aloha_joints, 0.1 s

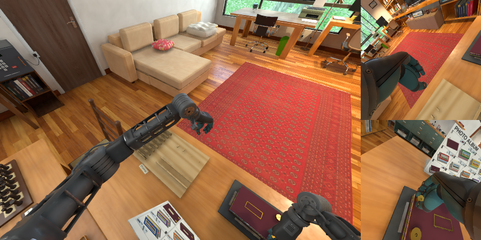R joints 48 58 -74 87 -80 91 53, 388 -335 73, 0 -1 -100, -88 48 0, 13, tips 14 32 123, 25 57 125, 4 63 125, -10 43 55. L joints 57 22 -47 81 55 -74 -3, 645 72 280, -2 3 -100, -73 69 3, 20, tips 15 -29 125, 24 -64 126, 6 -65 125, -10 -41 66. Torso joints 456. Base. Camera 233 28 818, 62 24 -75, 36 -93 0
[0.995, 0.385, -0.821, 1.410, 0.954, -1.300, -0.053, 0.21, 0.015, -0.029, 0.125, 0.024, -0.064, 0.126, 0.006, -0.065, 0.125, -0.010, -0.041, 0.066, 0.843, 1.011, -1.295, 1.518, -1.401, 1.585, 0.924, 0.14, 0.014, 0.032, 0.123, 0.025, 0.057, 0.125, 0.004, 0.063, 0.125, -0.010, 0.043, 0.055, 0.456, 0.000, 0.000, 0.000]

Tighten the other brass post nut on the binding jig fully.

[0.999, 0.384, -0.821, 1.403, 0.955, -1.299, -0.057, 0.21, 0.015, -0.029, 0.125, 0.024, -0.064, 0.126, 0.006, -0.065, 0.125, -0.010, -0.041, 0.066, 0.834, 1.022, -1.282, 1.521, -1.382, 1.552, 0.961, 0.00, 0.024, 0.059, 0.112, 0.021, 0.042, 0.119, 0.005, 0.045, 0.117, -0.010, 0.043, 0.056, 0.456, 0.000, 0.000, 0.000]
